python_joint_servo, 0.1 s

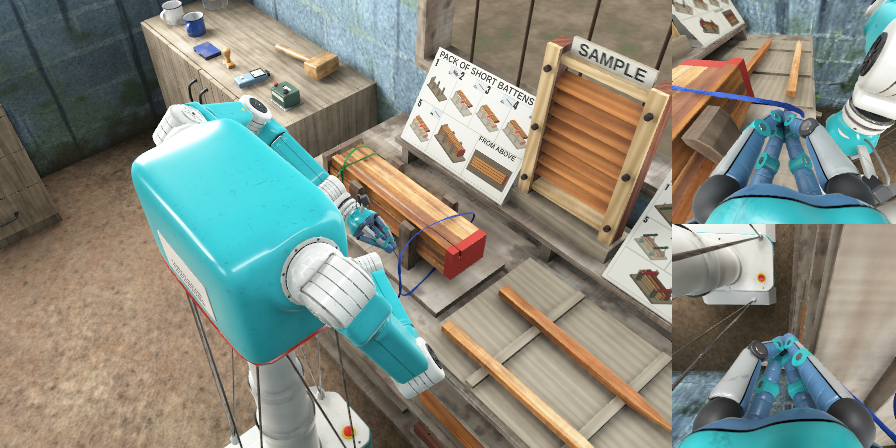R joints 21 18 -66 101 23 -90 115, 263 -76 796, 5 0 -100, 72 -69 3, 0, tips 0 -4 124, 7 0 128, 0 3 127, -7 0 128. L joints 52 40 -91 100 41 8 148, 369 -23 962, 13 -94 -30, -68 -31 67, 0, tips 0 5 125, 7 0 127, 0 -5 127, -6 0 127. Torso joints 592. Base. Camera -320 -792 2093, 40 58 -71, 79 -62 -6
right.servo_j([0.361, 0.315, -1.149, 1.757, 0.400, -1.575, 2.014])
right.gripper.move(0.000)
right.move_thumb(0.000, -0.004, 0.124)
right.move_index(0.007, 0.000, 0.128)
right.move_middle(0.000, 0.003, 0.127)
right.move_ring(-0.007, 0.000, 0.128)
left.servo_j([0.902, 0.690, -1.588, 1.739, 0.710, 0.144, 2.583])
left.gripper.move(0.000)
left.move_thumb(0.000, 0.005, 0.125)
left.move_index(0.007, 0.000, 0.127)
left.move_middle(0.000, -0.005, 0.127)
left.move_ring(-0.006, 0.000, 0.127)
torso.move(0.592)
base.move(0.000, 0.000, 0.000)

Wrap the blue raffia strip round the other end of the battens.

right.servo_j([0.360, 0.315, -1.150, 1.758, 0.398, -1.575, 2.015])
right.move_thumb(0.000, 0.012, 0.114)
right.move_index(-0.024, 0.000, 0.109)
right.move_middle(0.000, -0.024, 0.109)
right.move_ring(0.024, 0.000, 0.110)
left.servo_j([0.959, 0.725, -1.541, 1.850, 0.760, -0.051, 2.610])
left.move_thumb(0.000, -0.014, 0.113)
left.move_index(-0.021, 0.000, 0.109)
left.move_middle(0.000, 0.024, 0.110)
left.move_ring(0.025, 0.000, 0.109)
